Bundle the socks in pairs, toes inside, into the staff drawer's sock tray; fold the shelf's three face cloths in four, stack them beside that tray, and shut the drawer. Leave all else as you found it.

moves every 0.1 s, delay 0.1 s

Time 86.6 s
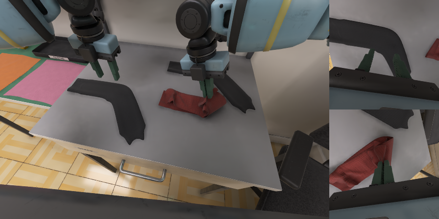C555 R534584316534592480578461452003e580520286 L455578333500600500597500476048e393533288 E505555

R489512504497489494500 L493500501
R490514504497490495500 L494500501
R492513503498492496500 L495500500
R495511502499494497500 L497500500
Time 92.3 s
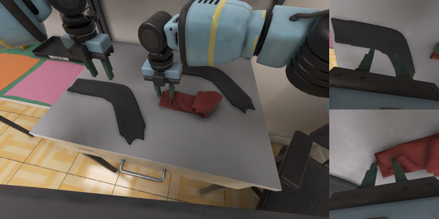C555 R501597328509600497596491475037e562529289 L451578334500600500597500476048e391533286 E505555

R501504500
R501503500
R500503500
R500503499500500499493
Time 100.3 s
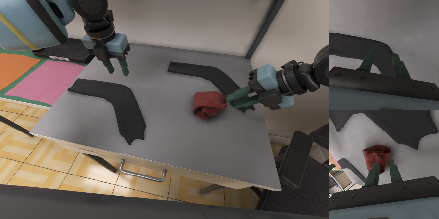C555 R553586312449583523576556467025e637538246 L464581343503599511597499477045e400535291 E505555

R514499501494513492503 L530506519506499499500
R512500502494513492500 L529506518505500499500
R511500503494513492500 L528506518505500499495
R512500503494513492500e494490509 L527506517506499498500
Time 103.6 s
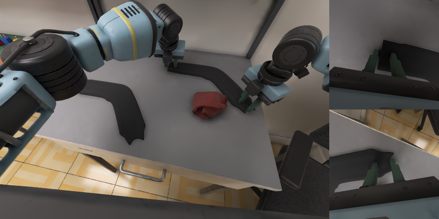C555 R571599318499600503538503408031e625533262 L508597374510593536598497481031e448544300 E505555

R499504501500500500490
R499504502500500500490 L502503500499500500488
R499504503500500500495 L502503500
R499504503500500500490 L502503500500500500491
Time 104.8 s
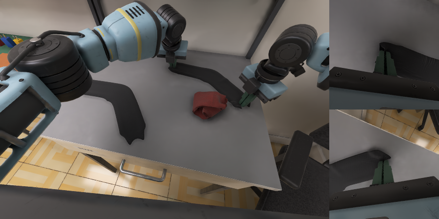C555 R570599321499600503538503408002e624534264 L511597374510593537598497481003e451544300 E505555

hold
R501504500
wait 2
R500497499 L499502497500500500500
R500489498 L497499493501500501500
R499479496 L493493488502500501500
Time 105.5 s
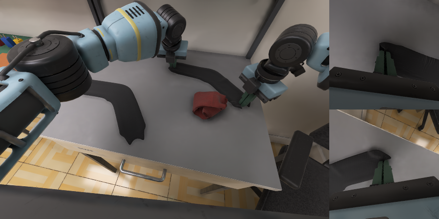C555 R569599320499600503538503408002e624534263 L510597374510592537598497481004e450544300 E505555

R498471494 L491487485503500501500
R498466493 L489481483503499501500
R498464494e500484495 L489476481502500501500
R497463494e499481496 L489470480
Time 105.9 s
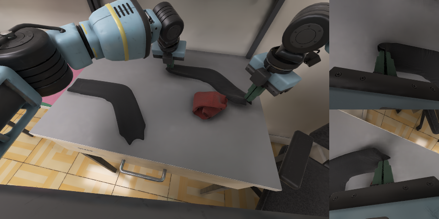C555 R569587318499600503538504408002e625529261 L507592368508591540598499482003e439541301 E505555

R496463493 L489466479e480480499
R496465492 L489465481e481479497
R496468493 L489464484
R495477493 L487473488
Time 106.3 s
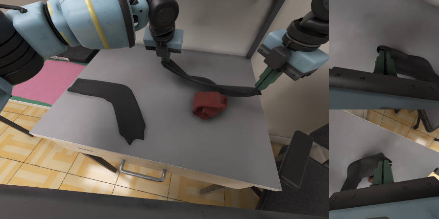C555 R568571315499600503538504408002e624522260 L502578359508591541598499481003e430533300 E505555

R492483493 L485477494
R484487493 L481482497498499501500
R477489493 L477483498497500501500
R469491493 L472484499497500501500
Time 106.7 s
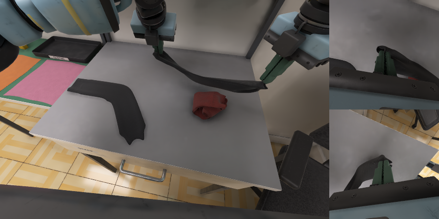C555 R564563312499600503538503408002e623518260 L496567355508591540598500482003e423528298 E505555

R463491493 L468486500498500500500e477493494
R458492494 L466487500498500500500e475493493
R455494494 L464488501497500501500e476496491
R454495495 L464491501e476498491
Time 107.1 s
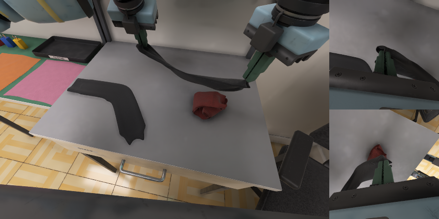C555 R549559309499600503538503408002e614514267 L482561355507593537598500482003e413525296 E505555

R454496496500500501500 L463494502498500500500e476500491
R457498497 L463496501497500500500e478500491
R460499497499499501500 L464498501497499501500e480500491
R462500498499499502500 L465500502498499501500
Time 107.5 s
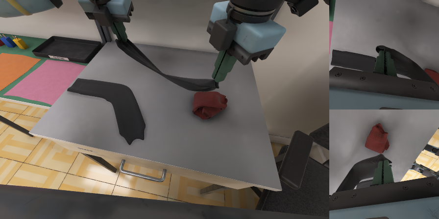C555 R529557307499600503538503408002e601510274 L467558355507594534598499481003e403525292 E505555

R462502498499499502500 L465501502498500501500
R462504498498499502500 L464503502497500501500
R462503498498499502500e470498509 L463503502497499500500
R463504499498499502500 L462504501497499500500
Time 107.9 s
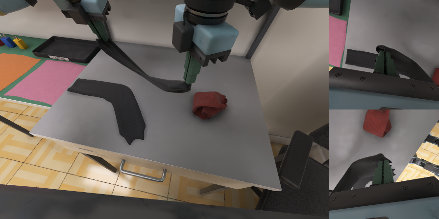C555 R513558306497600501540502408002e588510280 L451558356506595530598500482003e395527288 E505555

R463505500498499502500 L462505501498500501500e483503490
R465507500498499502500 L465507502498500501500e484503489
R469507500499499502500 L468508502498499501500e487502491
R475506500499499502500 L474507502
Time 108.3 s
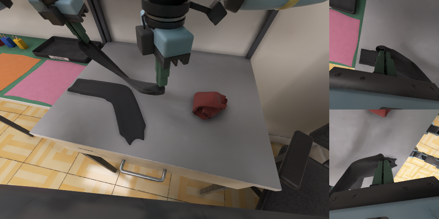C555 R497560305494600497541500409002e574510284 L435560357505596527598500483003e387528283 E505555

R482504501 L482504502499500500500
R491503501500500501500 L490503501
R497501500
hold
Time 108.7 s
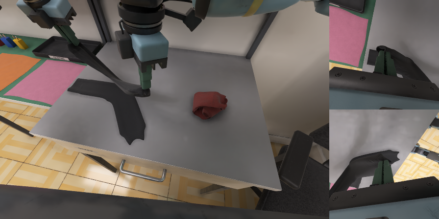C555 R489563305492600496542500409001e567512285 L427563358505597525599500483003e384530281 E505555

hold
hold
hold
hold
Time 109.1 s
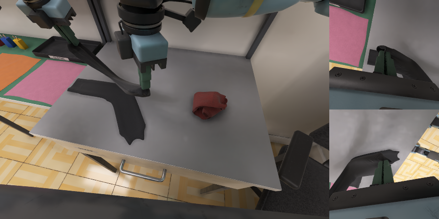C555 R489563305492600496542500409001e567512285 L427563358505597525599500483003e384530281 E505555

hold
hold
hold
hold
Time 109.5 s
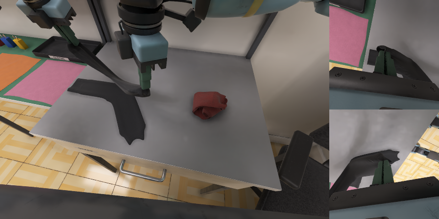C555 R489563305492600496542500409001e567512285 L427563358505597525599500483003e384530281 E505555

hold
hold
hold
hold
R500506500 L500505500
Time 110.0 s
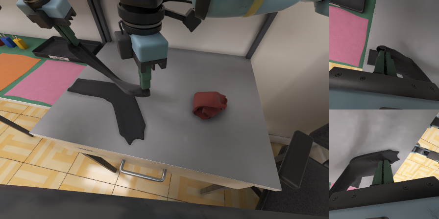C555 R489563305492600496542500409001e567512285 L427563358505597525599500483003e384530281 E505555

R500512501 L500511499
R499519501500500499500 L499517499499500500500
R499522501 L498521499
R498525500501500499500 L498523499499500500500
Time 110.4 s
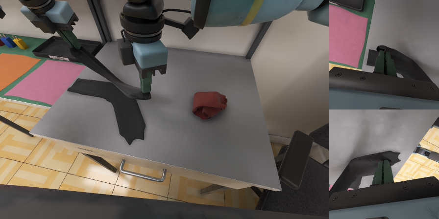C555 R489567306493600496541500409001e567514286 L427567357505597525599500483003e384531280 E505555

R497525499503500499500 L498524497499499499500
R493524494505500498500e493503501 L495523493498499497500
R490522490506501498500e490499500 L491522489497499496500e488508490
R488521487507501499500 L488520486497499495500
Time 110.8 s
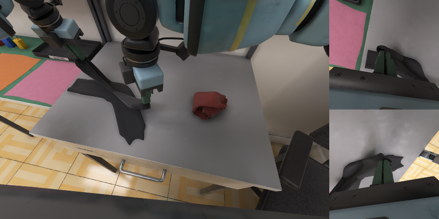C555 R487578304495600500542502409001e565517287 L425577356506597523599498484003e381536279 E505555

R488520485508500500500 L487520485497499494500
R488521485509500501500 L488520485497500492500
R488520486509500502500 L488519486497500491500
R489519487507500503500 L489518488498500492500
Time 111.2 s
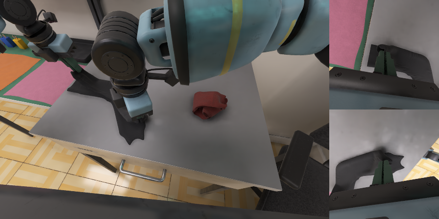C555 R482587298495599512541513410000e561517287 L420586350515597518598488485003e375540272 E505555

R491517490504500502500 L491516490499500495500
R495510494 L496509494
R499503498 L499503498500500499500
hold
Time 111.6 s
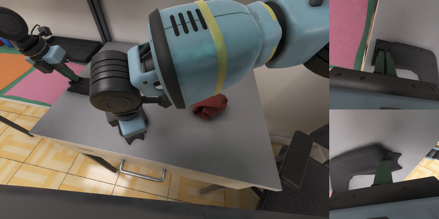C555 R478593294493598519540520411000e557519287 L417592346522596517597480486003e370543267 E505555

hold
R500498499498500499511 L499502499
R501497497497501499529 L498504497
R502495496495502499500 L496505495
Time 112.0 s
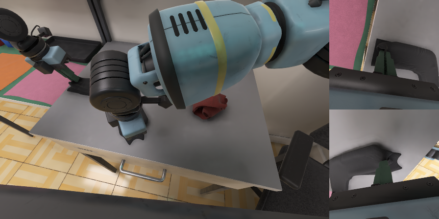C555 R478593294493598518540519411002e557519287 L417592345523596517597479486003e370543267 E505555

R502494495494502498524 L496505495
R502494496494502498500 L496505495
R501496496495501498500 L497505496
hold
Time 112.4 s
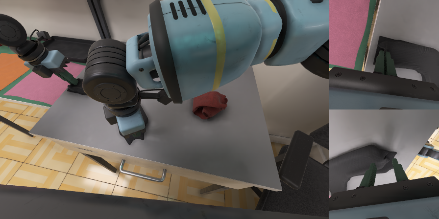C555 R479591292496599510538511408040e557519287 L415594343523596517597479486003e368544264 E505555

R500499499
hold
hold
L500500500500501500508
L500500500500501500519
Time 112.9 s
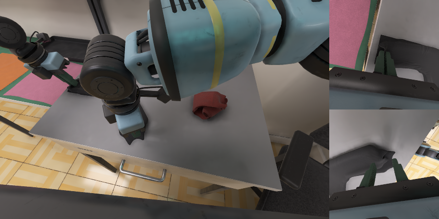C555 R479590291497600508538509408040e557519287 L415595343523596517597479486003e368544264 E505555

hold
L500499499
hold
hold
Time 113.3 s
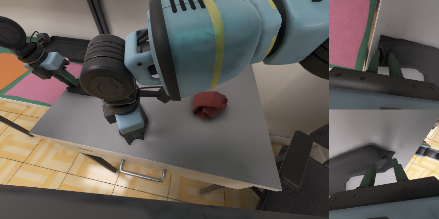C555 R479590291497600508538509408040e557519287 L415595343523596516597479485022e368544264 E505555

hold
L498494501499500503505
L497487502498500506513
L496480502497501510500
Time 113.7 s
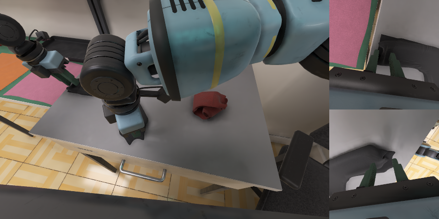C555 R479590291497600508538509408040e557519287 L414593343520597516597482485034e368544264 E505555

L495476502496502512505
L495478502496501512500
L496484502497501509500
L498491501498501505500
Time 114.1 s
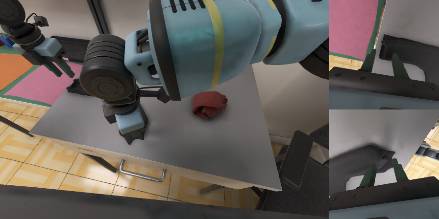C555 R479590291497600508538509408040e557519287 L412584343505599510599497484040e372540270 E505555

hold
hold
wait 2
R508495500499498500500 L503499496499502500500
R517489499499495499500 L507498491498505501503
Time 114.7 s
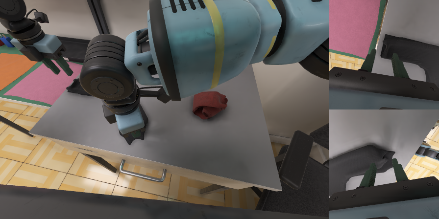C555 R479590291497600508538509408040e557519287 L412582344502600509599499483040e374538271 E505555

R526483498498492499500 L512496486498508501500
R532480496497490499500 L516496483497510501500
R537479496497488498500e536489494 L520496480496512501500e501495501
R540480497497486497500e537490492 L524497477496513501500e502493501
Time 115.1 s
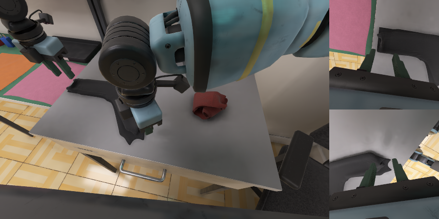C555 R489584291497600505548506412040e568517287 L416581338501600506596500473043e374538271 E505555

R541484497497486498500e538495492 L525498475497513501500e501497502
R541489497497487498500 L527499475497514501504
R541493497498487499500 L530500475498515501500
R541495497499487499500 L533502475499515500500
